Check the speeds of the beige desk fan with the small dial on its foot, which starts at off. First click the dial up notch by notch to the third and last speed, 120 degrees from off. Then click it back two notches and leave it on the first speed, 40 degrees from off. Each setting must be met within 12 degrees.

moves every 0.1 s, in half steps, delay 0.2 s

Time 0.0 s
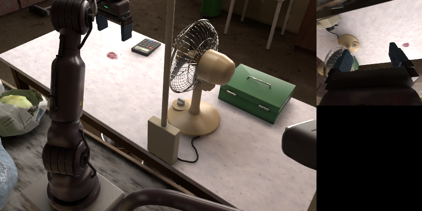C541 R473617468500600500421500562094e463567393

hold
R504506503502504498500
R511516506505508497500
R518530512507514493500
R528542515510522492491
R535554521512526488500
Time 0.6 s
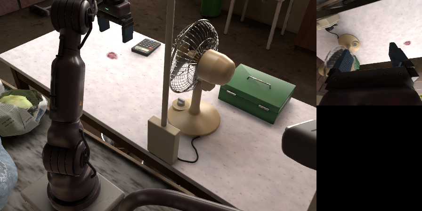C541 R475620469503600503425500566094e463567394

R543564522513528484489
R546572523514528480500
R550578524516528479490
R555580523514526478500
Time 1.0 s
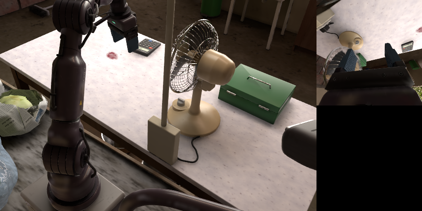C541 R484634474515598511440501580074e462569397

R557584519512526478490
R560586516512524478500
R561588510512524478492
R562586506510522478500
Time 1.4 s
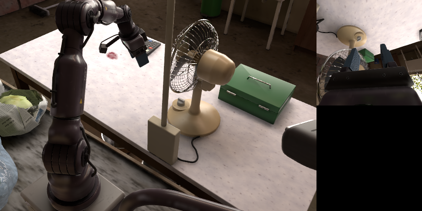C541 R496652478533593515457500590054e461575405

R563586502509520475500
R564584498510520471500
R564582496510518469500
R560574493508514469500
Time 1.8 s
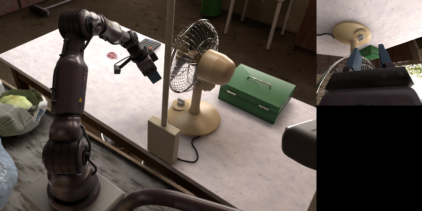C541 R510670479552584515472500596046e457586416

R552562492508510471500
R540546493505506474500
R529534495504502480500
R521522496503500484500
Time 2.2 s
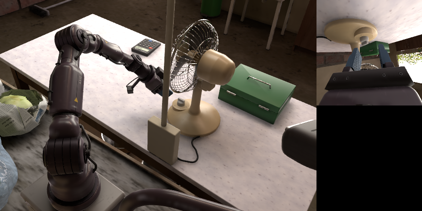C541 R521684477569571514480500598046e449602426

R513514496502500490500
R506508499501502494500
R502504500
hold
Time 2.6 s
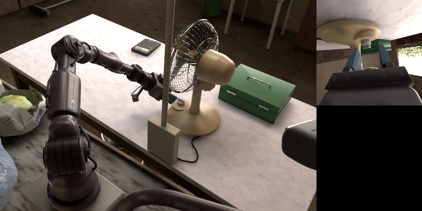C541 R524688477575565515480500598046e446610428

hold
R513504498
R527508499
R535512501
R536514501
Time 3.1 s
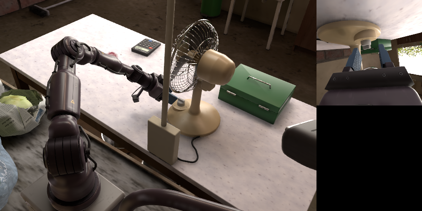C541 R526688477575564515481500598046e448611428

R533514500
R527514499
R518510499
hold
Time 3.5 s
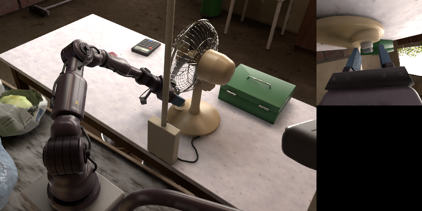C541 R533691477575565515481500598046e453614430

R502500500
R500500500500500500479
hold
hold
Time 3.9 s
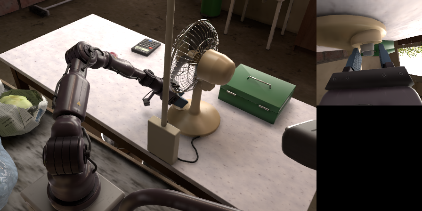C541 R535692477575565515481500598046e454615430

hold
R499500504502500500500
R500500502502514500500
R500500502500532500500
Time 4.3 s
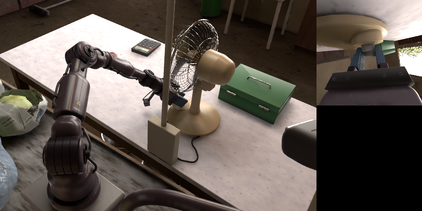C541 R535692476575565514481500598030e454615430

R500500500500540500500
R500500500502538498500
R500500500502538498500
R500500498502540500500
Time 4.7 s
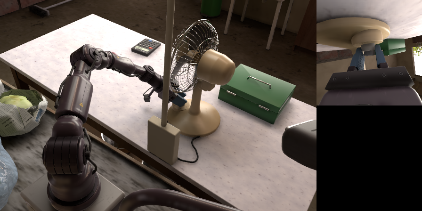C541 R535692476576564494507501600030e458619431

R498500498502540500500
R498500498502540498500
R500500498500538498500
R500500498500534500500
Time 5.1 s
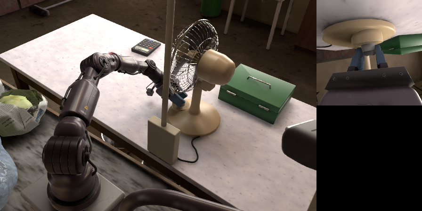C541 R535692475571564472536500593030e465627432

R500500498500522500500
R500500500500510500513
R500500500500504500500
hold
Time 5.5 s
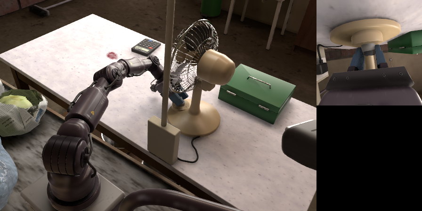C541 R535692475565564460552500586044e472635431

hold
R500500500500498500500
R502500502500484500500
R501500504500468500500
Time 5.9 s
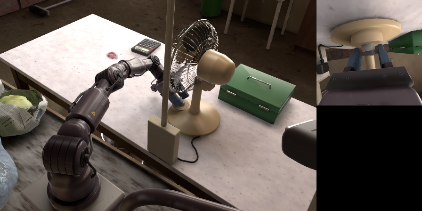C541 R535692475565564460552500585043e472635431

R499500504500460500500
R500498502500460500500
R502498502500460500500
R501500504500460500500
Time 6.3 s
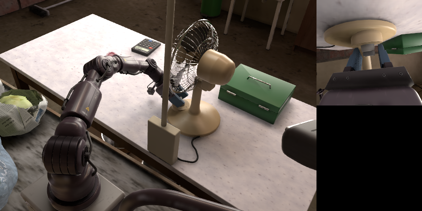C541 R535692475573564478528500596043e462624432

R499500506502460500500
R499500506502460500500
R501500504500462500500
R502500502500468500500
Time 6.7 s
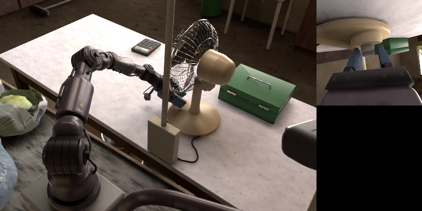C541 R535692476576564502498500600043e456617431

R500498502500478500500
R498498502500488500500
R500500500
hold
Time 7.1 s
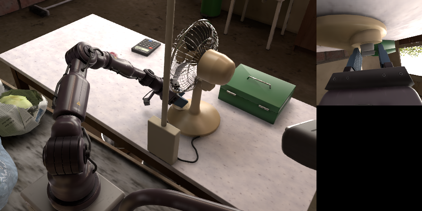C541 R535692477575564515481500598043e453615430

hold
R500500500500500500482
hold
hold
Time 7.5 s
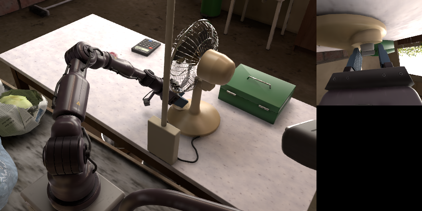C541 R535692477575564515480500598041e454615430

hold
R499500504500508500500
R500500502500522500500
R500500502500530500500
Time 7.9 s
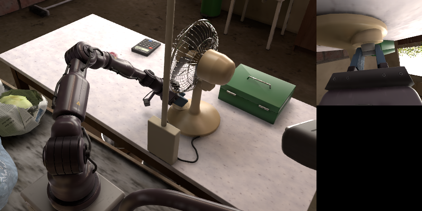C541 R535692476575564513483500599031e454615430

R500500500500534500500
R498500500500534500500
R498500500500534498500
R498500500500534498500
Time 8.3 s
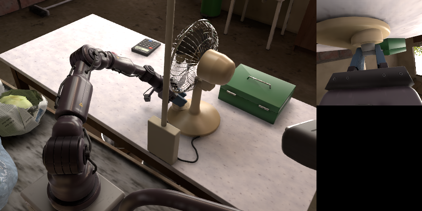C541 R535692476576564494507500600031e457619431

R498500500502536500500
R498500500502534500500
R498500500502532500500
R498500500500524500500
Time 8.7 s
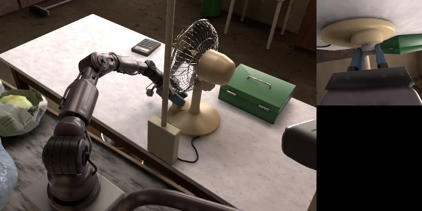C541 R535692475572564475533500594031e463626432

R498500500500514500500
R498500502500506500512
hold
hold
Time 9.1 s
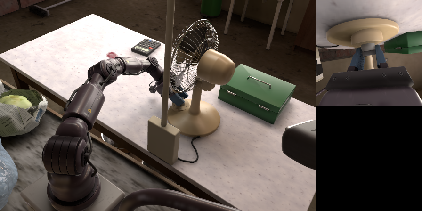C541 R535692475569564466544500590033e468631431

hold
R502500500500492500500
R502500500500478500500
R502500502500468500500
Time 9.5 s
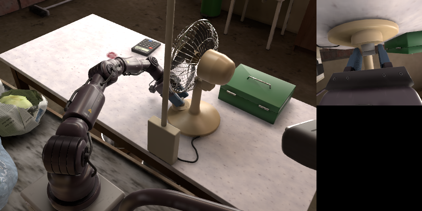C541 R535692475569564467543500590043e467630431

R501500504500466500500
R501500504500466500500
R500500502500464500500
R500498502500464500500
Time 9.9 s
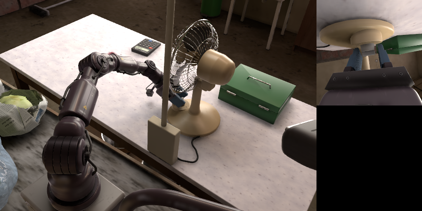C541 R535692476575564485520500598043e460622431

R499498504500464500500
R499500504500466500500
R500500502500470500500
R500500502500476500500
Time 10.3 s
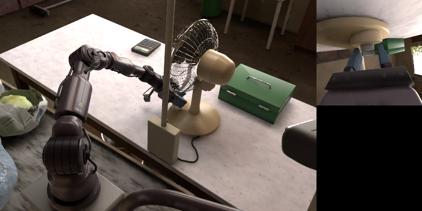C541 R535692476577564505493500600043e455617430

R500500502500484500500
hold
R500500500500498500500
hold
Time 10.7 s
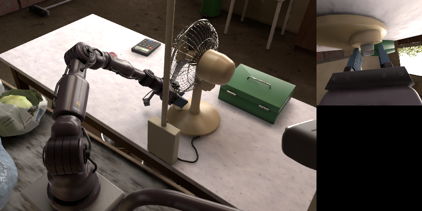C541 R535692477575564515480500598043e453615430

R500500500500500500482
hold
hold
hold
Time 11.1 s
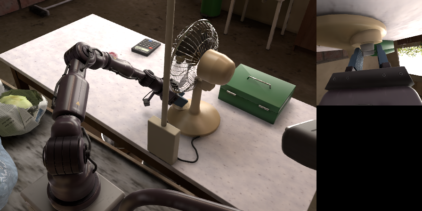C541 R535692476575564515480501598030e453615430

hold
hold
hold
hold
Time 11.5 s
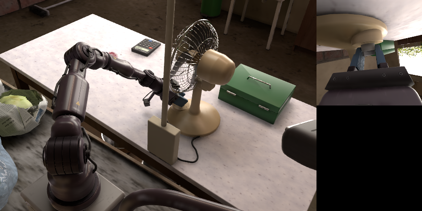C541 R535692476575564515480501598030e453615430

hold
hold
R500500502502516500500
R500500500502532500500
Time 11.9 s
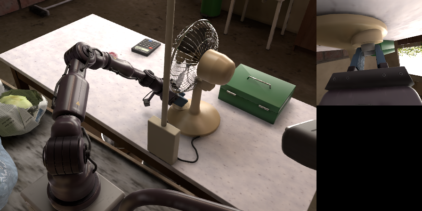C541 R535692476575564515480501598030e453615430

R500500500502540500500
R500500500502540500500e528520503
R498500500502538500500
R498500500502538500500
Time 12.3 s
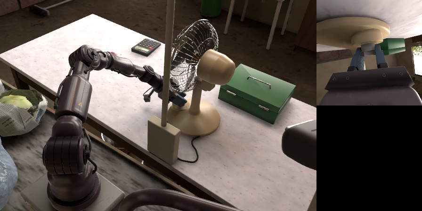C541 R535692476576564494507500600030e457619431

R498500498500540500500
R498500498500538500500
R498500498500532500500
R498500500500526500500
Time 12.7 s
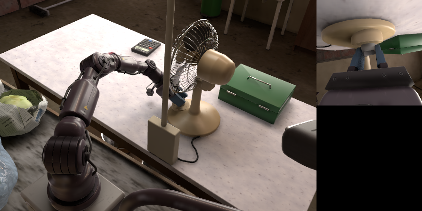C541 R535692475572564473535500594030e464627432

R498500500500514500500
hold
hold
hold
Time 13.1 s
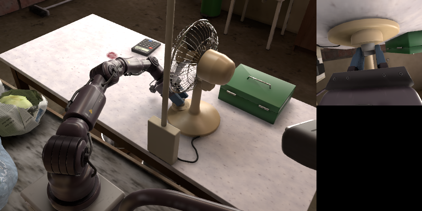C541 R535692475568564464546500589030e469631431

hold
hold
hold
hold
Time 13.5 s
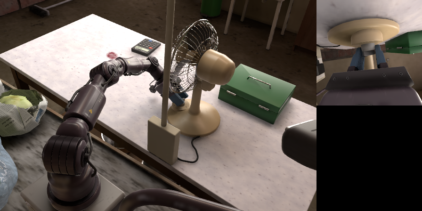C541 R535692475568564465546500589030e469631431

hold
hold
hold
hold
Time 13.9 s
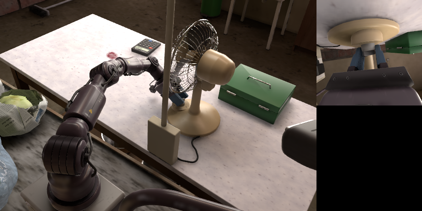C541 R535692475568564465546500589030e469631431

hold
hold
hold
hold
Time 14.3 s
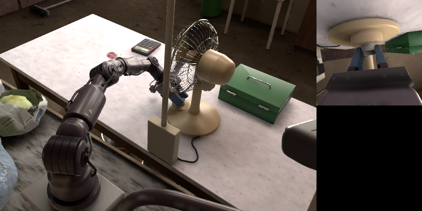C541 R535692475568564465546500589030e469631431

hold
hold
R500500502500486500500
R501500504500470500500
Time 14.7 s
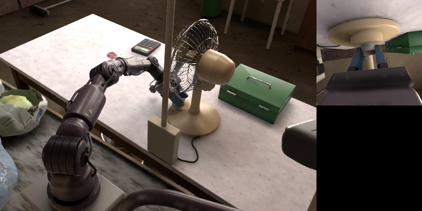C541 R535692475568564465546500589030e469631431

R501500504502464500500
R501500504502464500500
R501500504502464500500
R501500506500462500500
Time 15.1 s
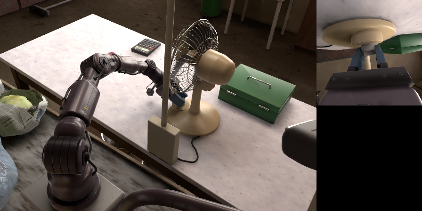C541 R535692475575564482524500597030e461623431

R501500506500462500500
R501500506500464500500
R501500506500466500500
R499500506500470500500
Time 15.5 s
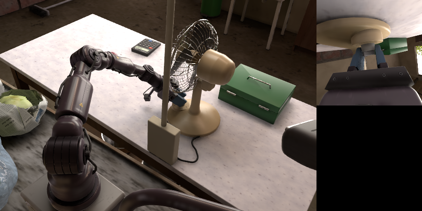C541 R535692476577564502497500600030e455617431

R499500506500478500500
R499500504500488500513
R501500504500494500500
hold
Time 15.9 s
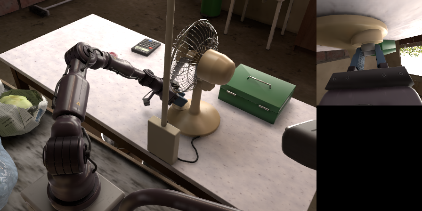C541 R535692477575564515481500598044e453615430

hold
R500500500500502500500
R500500498500514500500
R501500496500526500500
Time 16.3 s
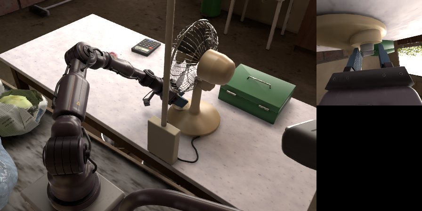C541 R535692477575564515481500598043e453615430

R501500496500532500500
R501500496500534500500
R498500498500534500500
R501500496500534500500
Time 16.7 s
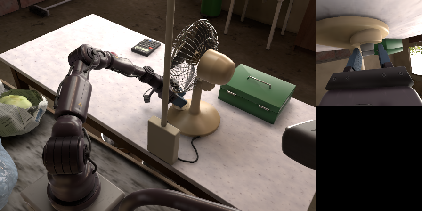C541 R535692476577564498502500600043e456618431

R500500498500534500500
R501502496500534500500
R498502498500530500500
R498500498500526500500
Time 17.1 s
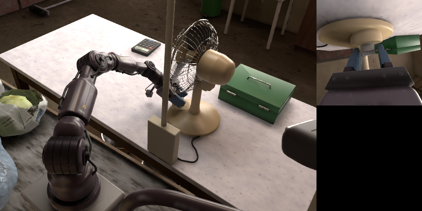C541 R535692475574564479528500596043e462625432

R498500498500518500500
R500500498500510500500
hold
R500500500
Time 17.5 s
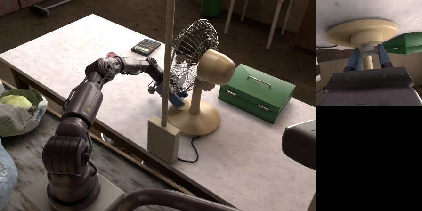C541 R535692475570564468541500591043e466629431

R500500500500500500500
R500500500500500500482
hold
hold
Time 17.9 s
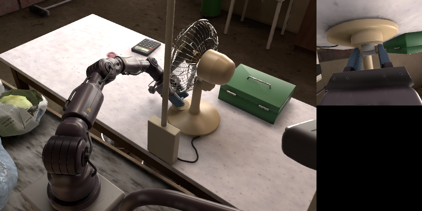C541 R535692475570564468542500591043e466629431

hold
R500500502500492500500
R501500504500478500500
R501500504500468500500
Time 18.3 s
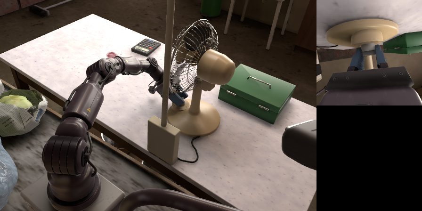C541 R535692475570564469540500592031e466629431

R501500504502464500500
R501500506502464500500
R501500506500466500500
R501500506500466500500
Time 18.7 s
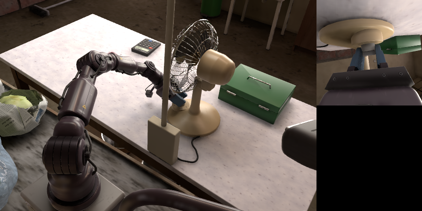C541 R535692475576564488516500599031e459621431

R501500506502464500500
R501500506502464500500
R499500506502468500500
R499500506500478500500
